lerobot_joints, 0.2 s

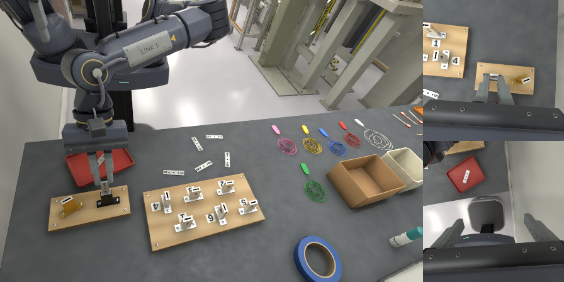R joints -27 17 -2 84 -18 88 27, 427 -127 318, 0 0 -100, 0 -100 0, 110. L joints 5 65 53 75 -90 69 69, 636 20 114, 45 2 -89, 9 -100 2, 14. Torso joints 534. Camera 930 92 575, -60 31 -73, 24 95 20
{"right_j1.pos": -26.9, "right_j2.pos": 17.0, "right_j3.pos": -1.6, "right_j4.pos": 84.3, "right_j5.pos": -17.6, "right_j6.pos": 87.7, "right_j7.pos": 27.5, "right_grip.pos": 100, "left_j1.pos": 5.0, "left_j2.pos": 65.2, "left_j3.pos": 53.4, "left_j4.pos": 75.5, "left_j5.pos": -89.7, "left_j6.pos": 69.4, "left_j7.pos": 69.0, "left_grip.pos": 13, "t1.pos": 534.3}

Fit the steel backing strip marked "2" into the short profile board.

{"right_j1.pos": -26.9, "right_j2.pos": 17.0, "right_j3.pos": -1.6, "right_j4.pos": 84.3, "right_j5.pos": -17.6, "right_j6.pos": 87.7, "right_j7.pos": 27.5, "right_grip.pos": 100, "left_j1.pos": 4.2, "left_j2.pos": 65.0, "left_j3.pos": 51.8, "left_j4.pos": 77.2, "left_j5.pos": -92.3, "left_j6.pos": 68.9, "left_j7.pos": 71.7, "left_grip.pos": 0, "t1.pos": 534.3}
